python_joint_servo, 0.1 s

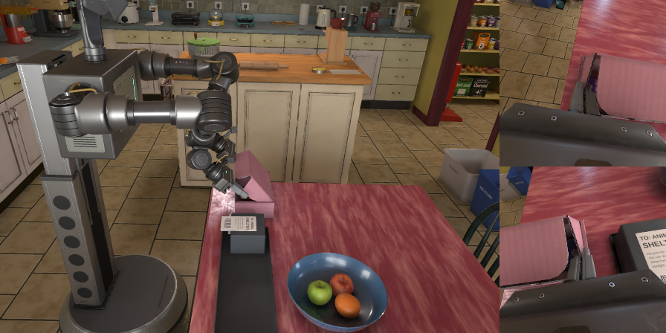R joints 94 -2 -131 116 -76 -57 32, 537 -89 101, 75 4 -66, 8 -100 4, 2. L joints 96 -2 -135 119 -80 -56 42, 531 121 102, 75 2 -66, -1 -100 -4, 2. Torso joints 714. Base. Camera 552 -1214 832, 0 88 -48, 100 2 3
right.servo_j([1.648, -0.028, -2.288, 2.018, -1.325, -0.997, 0.552])
right.gripper.move(0.002)
left.servo_j([1.668, -0.039, -2.356, 2.068, -1.392, -0.982, 0.732])
left.gripper.move(0.002)
torso.move(0.714)
base.move(0.000, 0.000, 0.000)

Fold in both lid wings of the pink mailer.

right.servo_j([1.648, -0.032, -2.288, 2.014, -1.331, -0.992, 0.557])
right.gripper.move(0.001)
left.servo_j([1.667, -0.039, -2.355, 2.067, -1.391, -0.982, 0.731])
left.gripper.move(0.012)
